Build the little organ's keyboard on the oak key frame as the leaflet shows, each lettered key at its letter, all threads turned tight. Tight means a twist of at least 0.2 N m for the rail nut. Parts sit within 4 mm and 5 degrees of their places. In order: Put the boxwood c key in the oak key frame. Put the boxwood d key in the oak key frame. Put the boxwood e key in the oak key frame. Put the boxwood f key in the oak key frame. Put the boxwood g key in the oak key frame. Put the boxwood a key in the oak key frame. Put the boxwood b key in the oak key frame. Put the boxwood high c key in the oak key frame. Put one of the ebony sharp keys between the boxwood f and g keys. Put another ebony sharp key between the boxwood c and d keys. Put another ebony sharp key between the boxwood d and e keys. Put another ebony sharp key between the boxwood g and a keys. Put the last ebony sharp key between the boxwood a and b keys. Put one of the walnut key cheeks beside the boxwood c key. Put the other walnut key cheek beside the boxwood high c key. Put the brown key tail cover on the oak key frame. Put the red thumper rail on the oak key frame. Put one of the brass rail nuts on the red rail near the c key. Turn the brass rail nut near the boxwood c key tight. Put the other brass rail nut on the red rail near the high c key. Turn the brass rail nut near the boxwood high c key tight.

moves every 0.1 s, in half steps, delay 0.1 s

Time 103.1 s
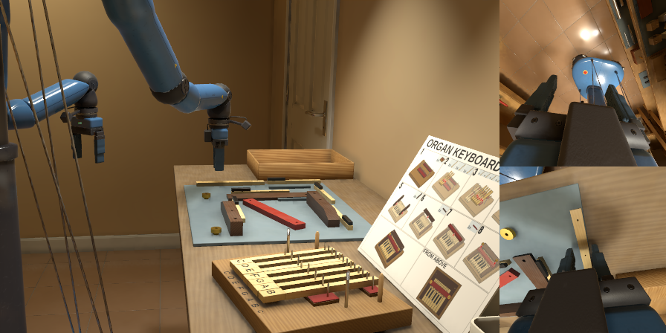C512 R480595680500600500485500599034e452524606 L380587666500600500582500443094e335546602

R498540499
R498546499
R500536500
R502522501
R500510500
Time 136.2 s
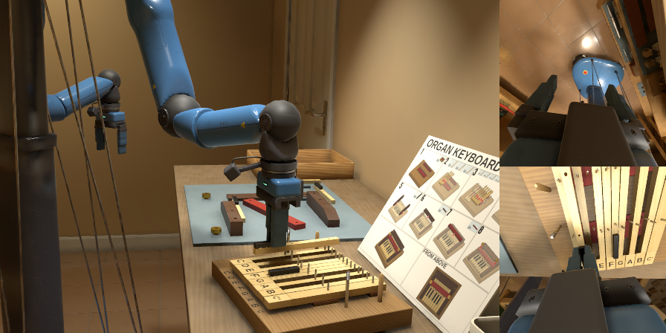C512 R518590496500600500537500407010e465538556 L389587703500600500582500443094e344546639

R500510500
R497510501
R500510500
R500510500
R500508500
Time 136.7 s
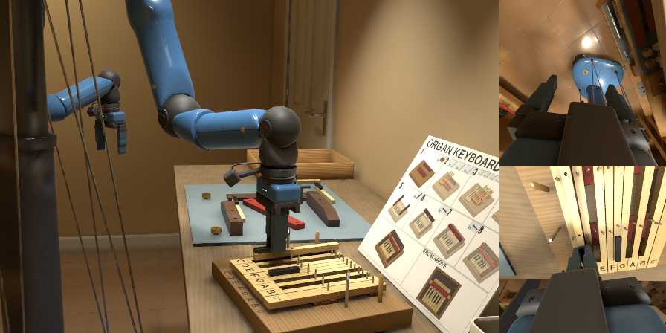C512 R518593496500600500537500407010e465538556 L389587703500600500582500443094e344546639

R500508500
R500510500
R500510500
R500508500
R500508500
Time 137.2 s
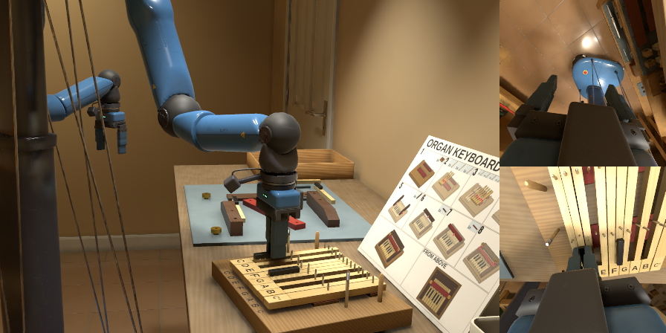C512 R518596496500600500537500407010e465538556 L389587703500600500582500443094e344546639

R500508500
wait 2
R498500499500500500510
R498500499500500500507
hold
R500500500
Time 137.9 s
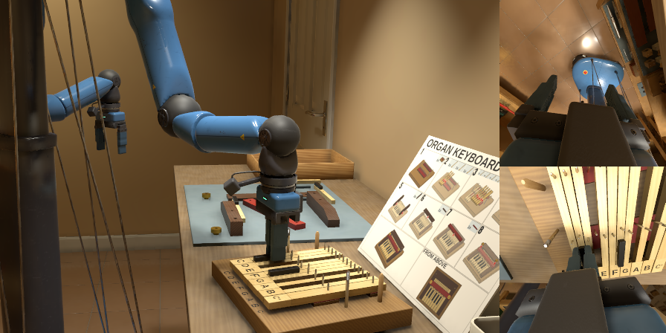C512 R518597496500600500537500407010e465538556 L389587703500600500582500443094e344546639

hold
R500500500
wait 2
R500480500
R501458503500500500507
R504448512
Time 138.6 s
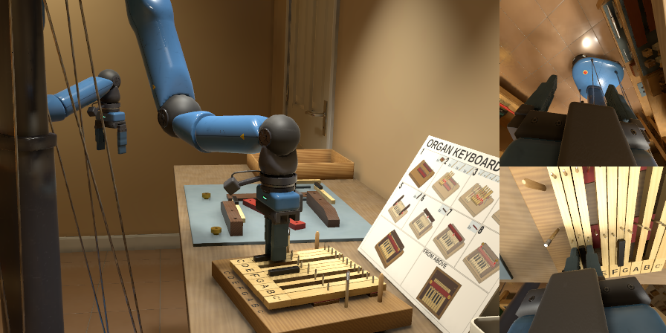C512 R518595496500600500537500407017e465538556 L389587703500600500582500443094e344546639

R510450531500502500500
R520462567500510500500
R530474598500518500500
R534486616502526501500
R537494623502532501500
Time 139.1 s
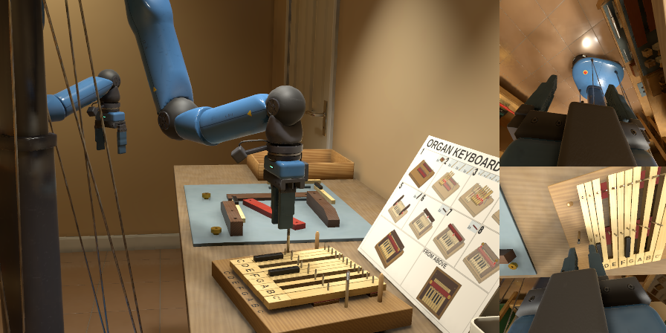C512 R522584510501600499530499405024e464541564 L389587703500600500582500443094e344546639

R537498623500536500500
R536500624501540498500
R536502624503544499500
R537502623503546499500
R539500624501548498500
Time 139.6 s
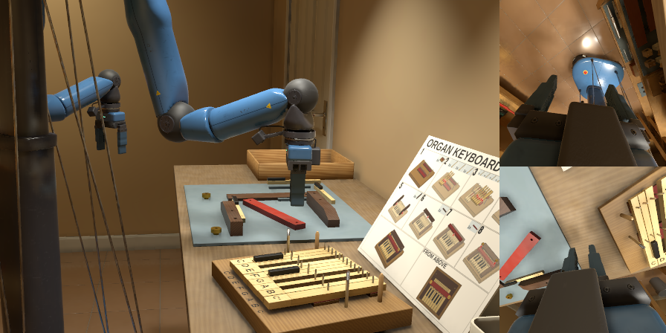C512 R532583544500600499494499400024e461544577 L389587703500600500582500443094e344546639

R538500625501550498500
R538500625503550499500
R539502624503550499500
R539502624502550501500
R539500624503550499500
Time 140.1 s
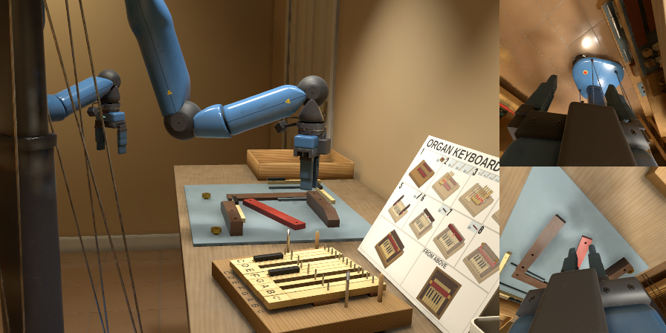C512 R542583579500600499450500414024e464543585 L389587703500600500582500443094e344546639

R538500625501550498500
R538500625501548498500
R539498624501546498500
R539498624503544499500
R538500625503542499500
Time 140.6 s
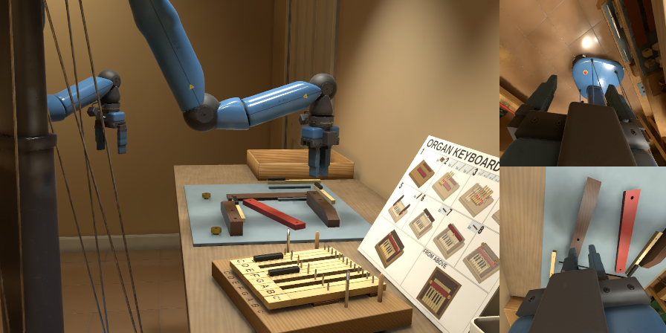C512 R552583613500600499416500446024e475539595 L389587703500600500582500443094e344546639

R539504624501540498500
R534516616501536498500
R530530601501530498500
R521544565501520498500
R510550531503512499500
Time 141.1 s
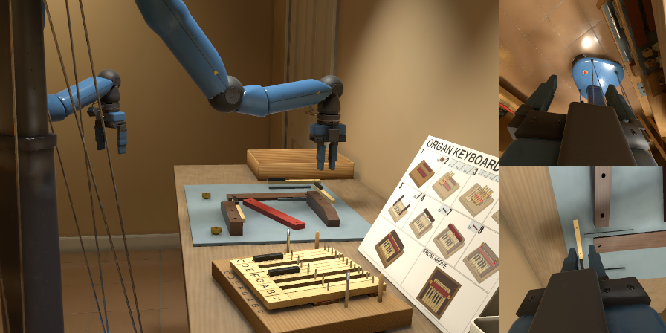C512 R561587645500600499402500478024e489528611 L389587703500600500582500443094e344546639

R505538511503506499500
R502522501
hold
R500502500
hold
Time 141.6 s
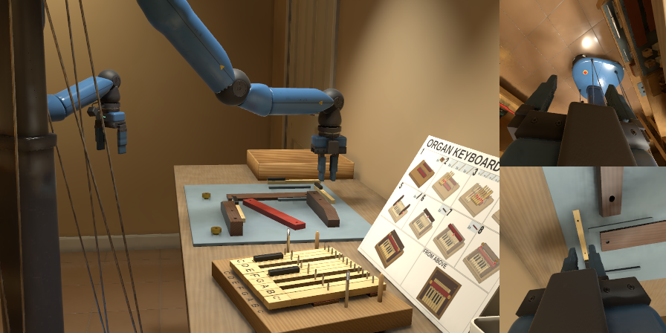C512 R562595649500600500401500484024e492525613 L389587703500600500582500443094e344546639

hold
hold
hold
R500514500
R498528503
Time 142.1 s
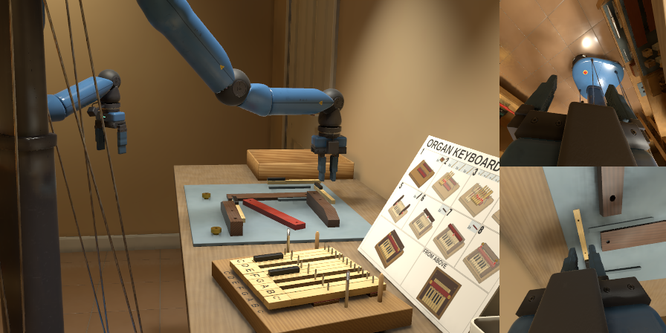C512 R563596649500600500401500484024e492525613 L389587703500600500582500443094e344546639

R498540503
R502546501
R500536500
R500520500
R498508499
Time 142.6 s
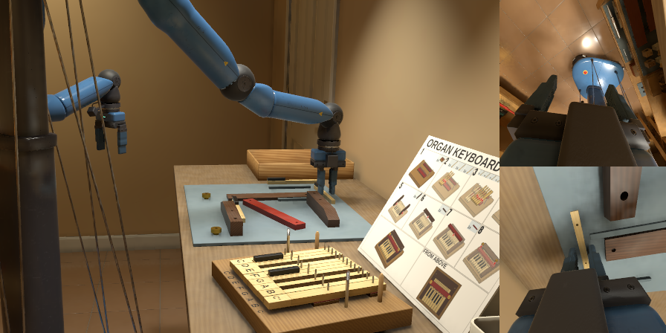C512 R562606650500600500401500484024e495522615 L389587703500600500582500443094e344546639

R498502499
hold
R500500500500498500476
hold
hold
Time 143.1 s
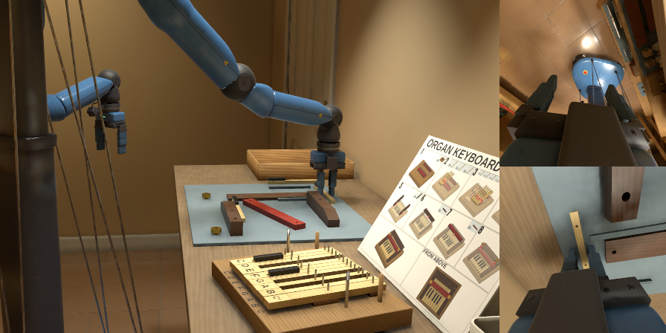C512 R562607650500600500401500483024e495522615 L389587703500600500582500443094e344546639

hold
hold
hold
hold
hold
R500478500
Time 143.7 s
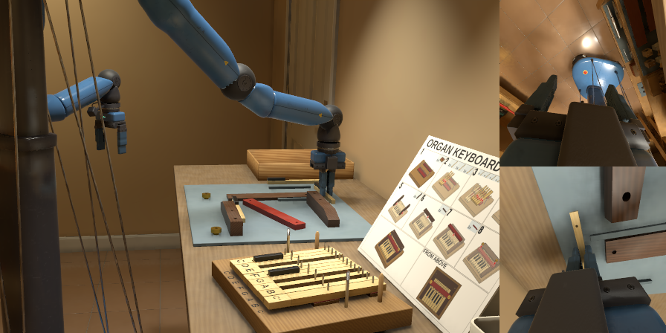C512 R562607650500600500402500483011e495522615 L389587703500600500582500443094e344546639

R498456499
R497430491500498500500
R496410478500494500500
R490414447500484500500
R485430417499474502500
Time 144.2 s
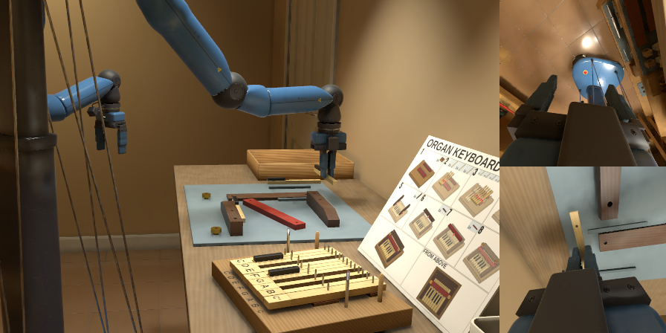C512 R562590646501600501402501479011e490527612 L389587703500600500582500443094e344546639

R480454392499468502500
R479476379499464502500
R477492375499460502500
R477498375499456502500
R477500375497456501500
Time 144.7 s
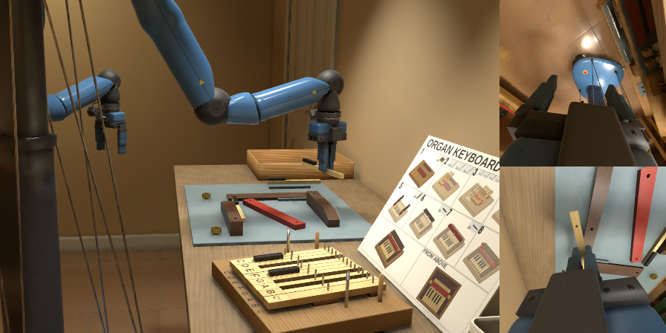C512 R556581615500600501415501448011e480536598 L389587703500600500582500443094e344546639

R477500375497454501500
R477500375499452502500
R477502375499452502500
R477502375497452501500
R477500375498450499500
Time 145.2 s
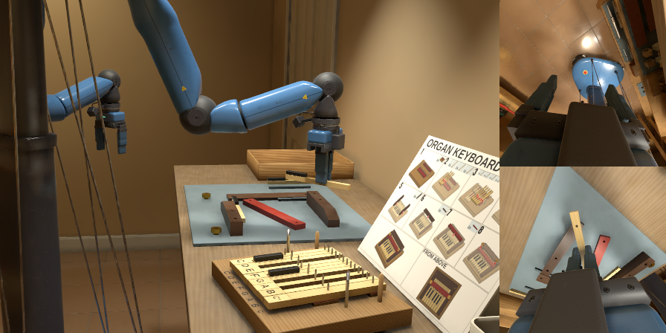C512 R549581577500600500450500413011e472541584 L389587703500600500582500443094e344546639

R478500373500450500500
R478500373499452502500
R478500373497454501500
R477500375497454501500
R478500376497456501500
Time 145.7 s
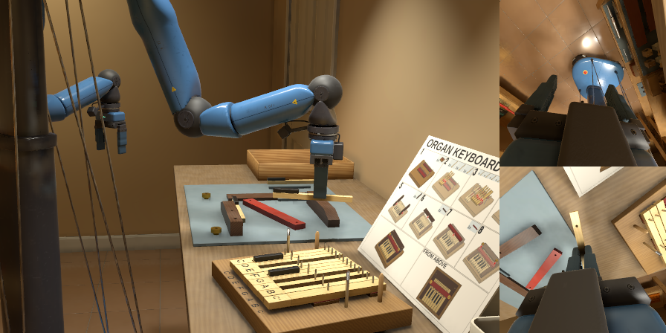C512 R544581546500600501489501401011e471540575 L389587703500600500582500443094e344546639

R480500374498458499500
R478500373500460500500
R477500375499464502500
R477504378497468501500
R479512386498472499500
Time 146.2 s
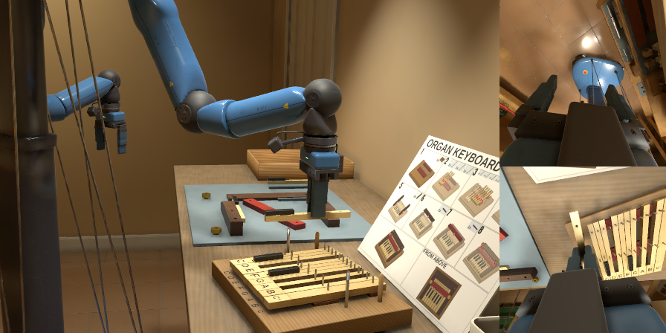C512 R538581512500600501526501404011e475536561 L389587703500600500582500443094e344546639

R484524414498484499500
R491532446497494501500
R497530473
R498524492
R498516499
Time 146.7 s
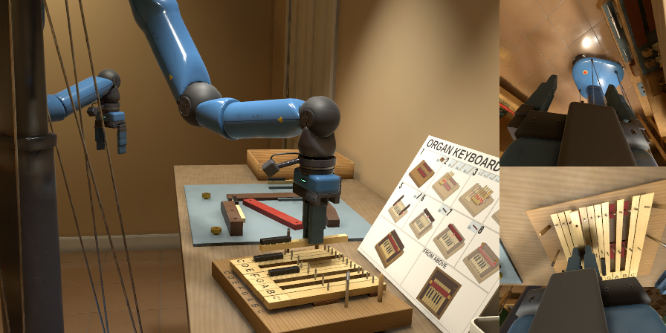C512 R535588495500600500536500407011e477530550 L389587703500600500582500443094e344546639

R499510502
R500504500
hold
hold
R500500500
hold
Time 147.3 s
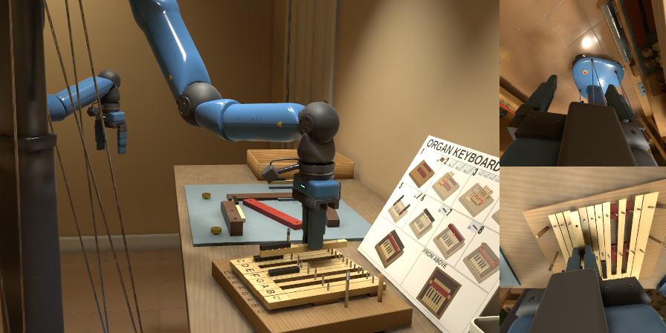C512 R535590495500600500536500407011e477531551 L389587703500600500582500443094e344546639

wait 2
R500502500500498500500
R499506502
R499506502
R498504499
R498506499
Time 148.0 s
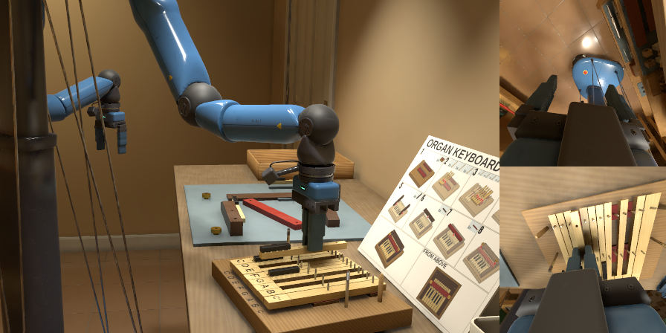C512 R535591495500600500537500407011e477531551 L389587703500600500582500443094e344546639

R500508500
R500510500
R500508500
R500508500
R500510500
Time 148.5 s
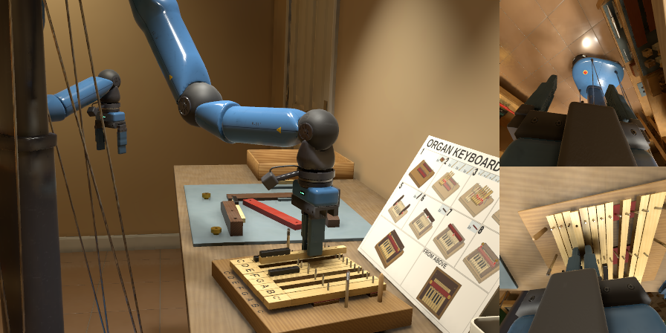C512 R535594495500600500537500407011e477531551 L389587703500600500582500443094e344546639

R500510500
R500508500
R500508500
R500508500
hold
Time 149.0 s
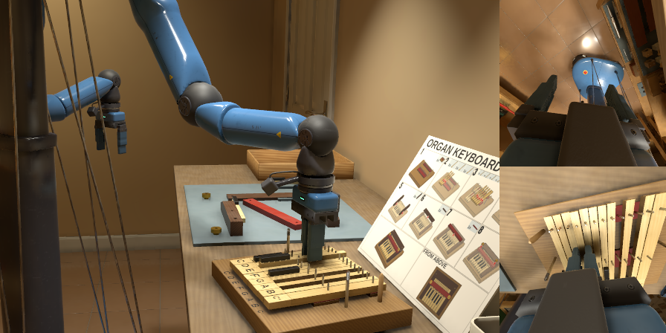C512 R535597495500600500537500407011e477530550 L389587703500600500582500443094e344546639

hold
R500500500
hold
R500500500500500500510
R500500500500500500507
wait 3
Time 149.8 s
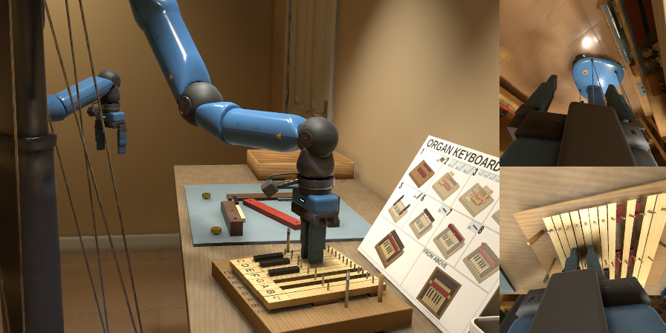C512 R535597495500600500537500407021e477530550 L389587703500600500582500443094e344546639

hold
hold
hold
R500482500
R499460502500500500505
R499450512
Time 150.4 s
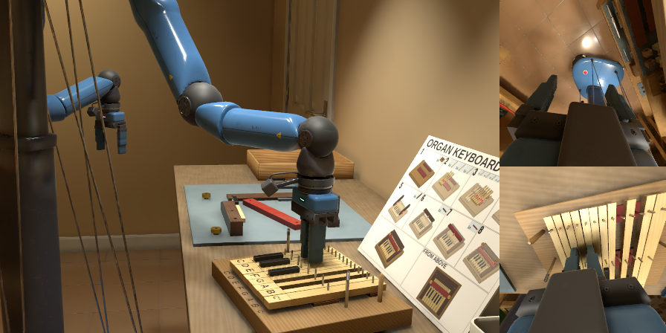C512 R535596495500600500537500407018e477530551 L389587703500600500582500443094e344546639

R500450529
R499458562
R498470595
R498484615502502501500
R497494624502504501500
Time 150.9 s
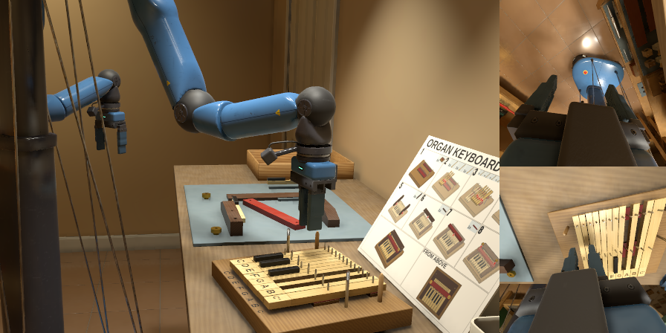C512 R534583512500600499537499407023e471538563 L389587703500600500582500443094e344546639

R496498626502504501500
R497500624503504499500
R499502625501504498500
R498502627500504500500
R499502625502504501500
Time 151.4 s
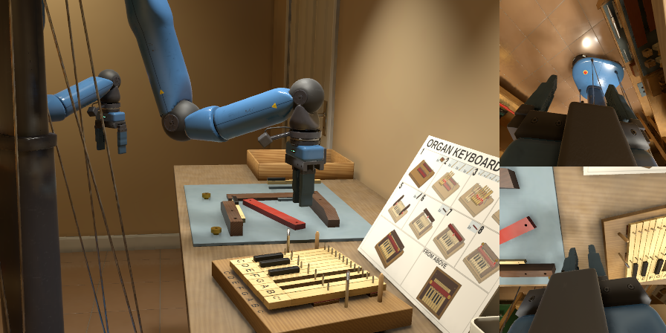C512 R534583546501600499533499406023e461544578 L389587703500600500582500443094e344546639

R499502625502506501500
R498502627502506501500
R497502624503504499500
R499500625503504499500
R499500625502506501500
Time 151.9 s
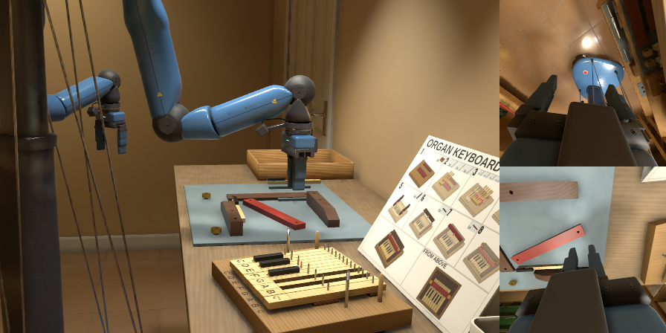C512 R533583578500600499529499404023e456545585 L389587703500600500582500443094e344546639

R499502625502506501500
R498502627503506499500
R498500627501506498500
R498500627
R499500625503504499500
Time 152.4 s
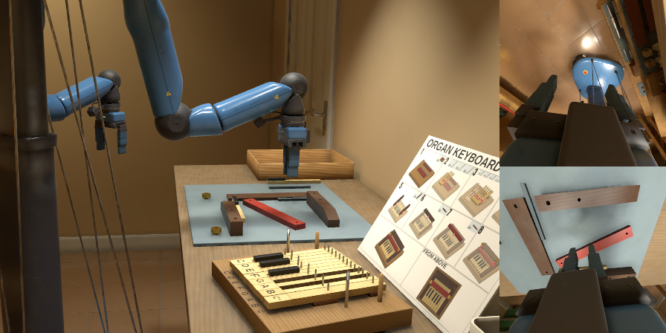C512 R532583612500600499524499403023e457545592 L389587703500600500582500443094e344546639

R499500625503506499500
R499500628502506501500
R499500628502504501500
R498500627503504499500
R498500627503504499500
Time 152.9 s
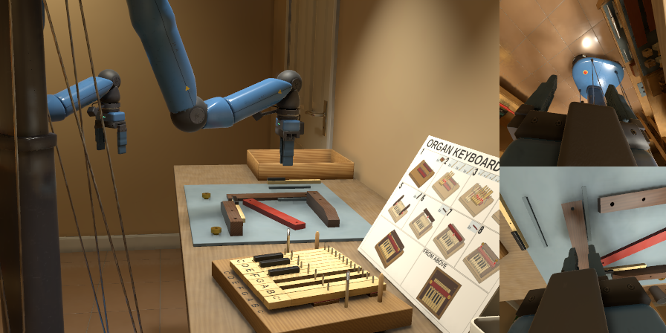C512 R531583647500600499519499402023e466541604 L389587703500600500582500443094e344546639

R498502627500504500500
R497504624500504500500
R499518614503504499500
R499534597
R499544562503502499500
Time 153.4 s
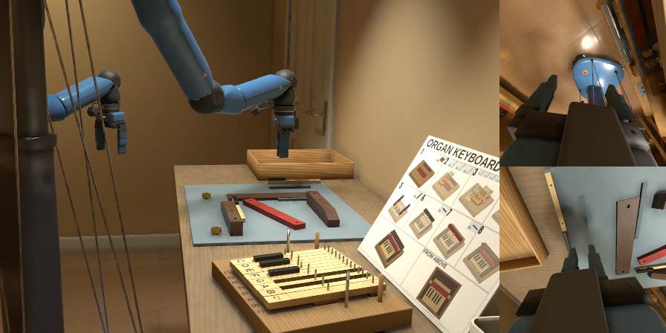C512 R530585680500600499515499401023e475531623 L389587703500600500582500443094e344546639

R500546529
R499536509
R501522503
hold
R500502500500500500500
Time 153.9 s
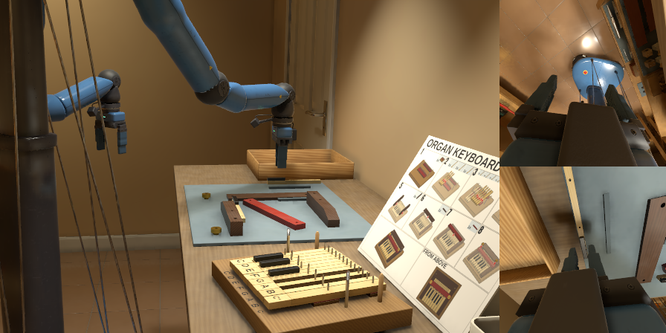C512 R530595689500600500514500401023e477526630 L389587703500600500582500443094e344546639

hold
hold
hold
hold
R501510498
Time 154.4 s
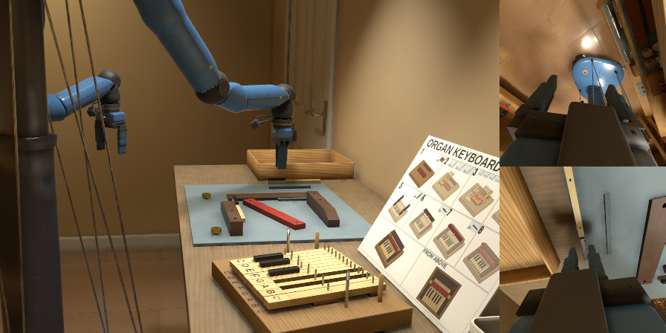C512 R530595689500600500514500401023e477526630 L389587703500600500582500443094e344546639

R501522498
R500534500
R498540499
R498534499
R500520500
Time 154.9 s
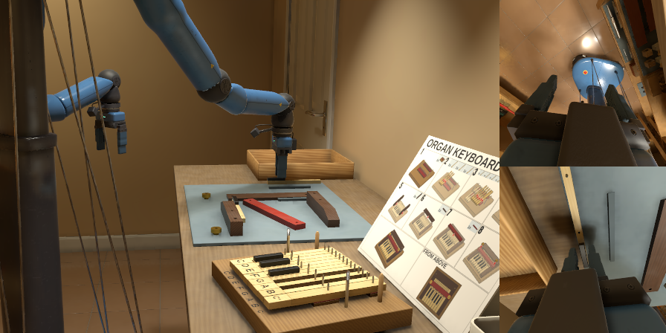C512 R530603689500600500514500401023e478525631 L389587703500600500582500443094e344546639

hold
R500500500
R500500500500502500477
hold
R500500500500500500500
hold
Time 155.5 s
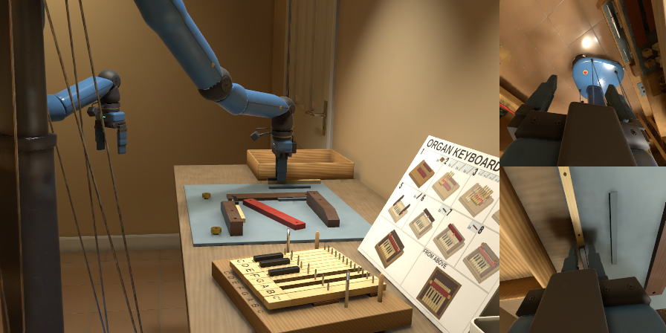C512 R530605689500600500514500401023e479524632 L389587703500600500582500443094e344546639

hold
hold
hold
hold
R500478500
R499454497
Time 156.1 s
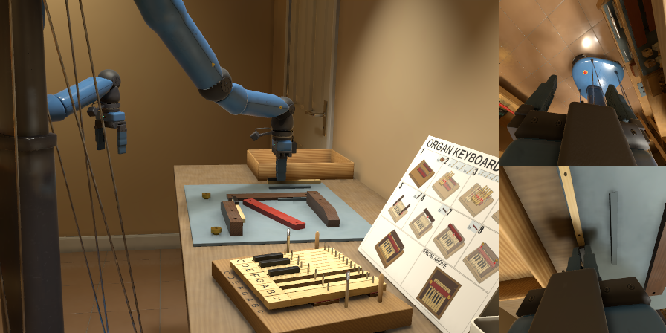C512 R530605689500600500514500401010e479524632 L389587703500600500582500443094e344546639

R500428490
R500412476
R503414446500498500500
R506428414499496502500
R510454390499496502500
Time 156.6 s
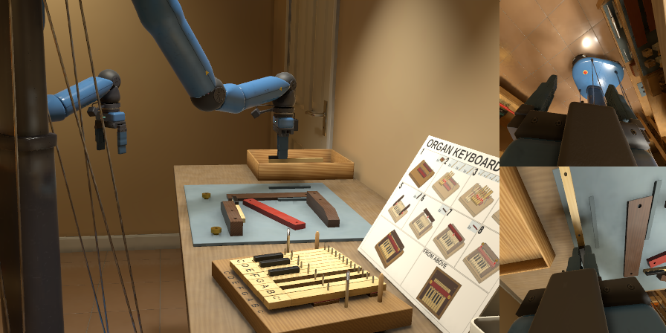C512 R531584680501600501515501401010e475531624 L389588703500600500582500443094e344546639

R513478378497494501500
R517494373497494501500
R517498373499496502500
R520500373500494500500
R520502373498494499500
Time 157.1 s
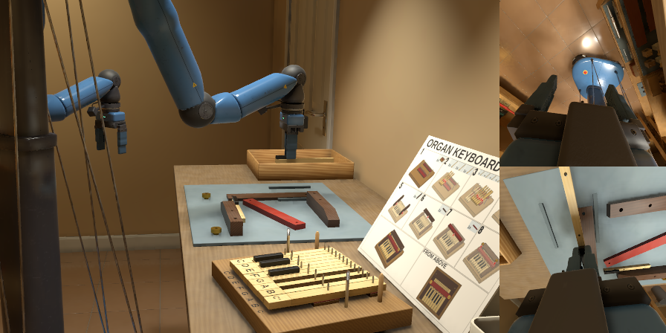C512 R535579647500600501520501402010e470539607 L389587703500600500582500443094e344546639

R520502373497494501500
R520500373497494501500
R517500373498494499500
R515500372498494499500
R511502371
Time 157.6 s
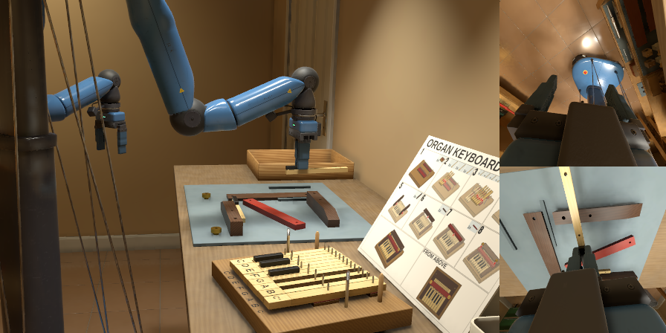C512 R540579612500600501526501403010e466543594 L389587703500600500582500443094e344546639

R508500372498496499500
R506500371498494499500
R504500371499494502500
R499500371499494502500
R495502370497494501500
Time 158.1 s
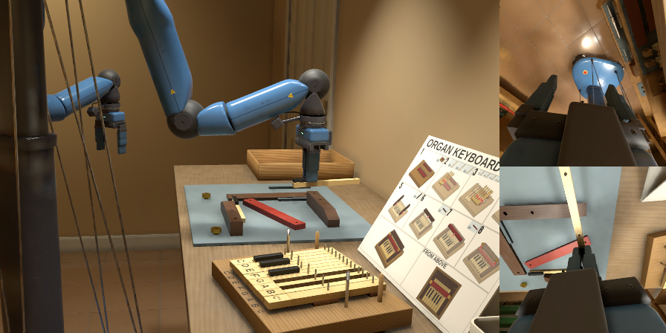C512 R542579576500600501530501405010e465543585 L389587703500600500582500443094e344546639

R489502371
R484500372498496499500
R479500372498494499500
R477500375
R474500385499496502500
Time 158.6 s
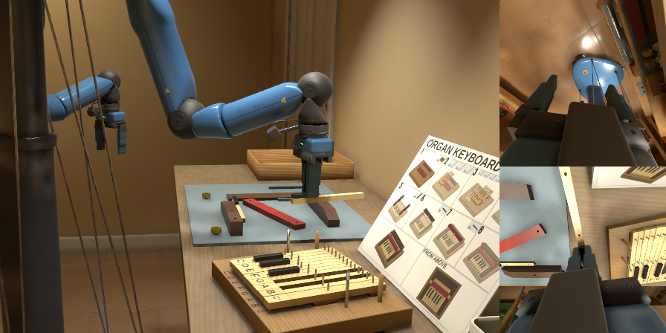C512 R538579541500600501535500406010e467542575 L389587703500600500582500443094e344546639

R473500399
R478498426498498499500
R486500454498498499500
R491500477
hold
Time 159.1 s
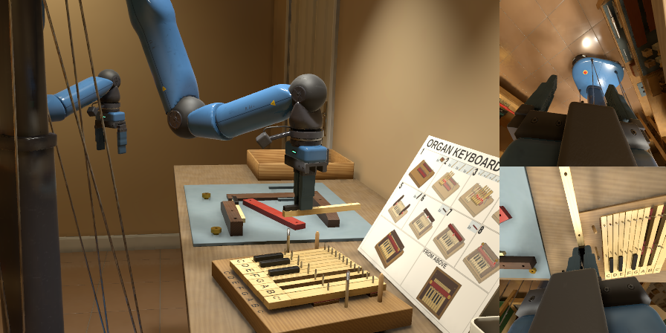C512 R532579521500600500537500407010e469540566 L389587703500600500582500443094e344546639

hold
hold
R500498500 L500498500
R500488500e501490498 L500488500e500490500
R500474500e501474498 L500474500e500474500
R500466500e500464500 L500466500e500464500
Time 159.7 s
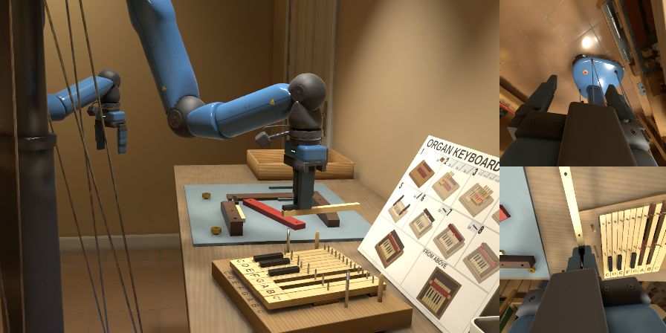C512 R532578521500600500537500407010e469539566 L389586703500600500582500443094e344546639

R500470500e500466500 L500470500e500466500
R500482500e500480500 L500482500e500480500
hold
hold
hold
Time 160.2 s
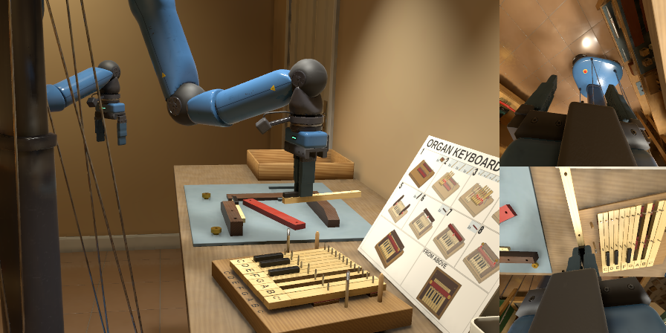C512 R532572520500600500537500407010e469532566 L389580703500600500582500443094e344539639

hold
hold
B495497500
B486493500
L498498496 B478489500
